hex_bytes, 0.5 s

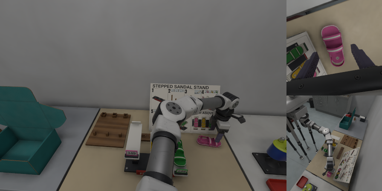R 394 592 505, 0 100 -2, -13 -2 -99, 76. Base. Camera 672, 0 56 83, 100 0 0

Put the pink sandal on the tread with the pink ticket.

7497EC968800800800502800800800
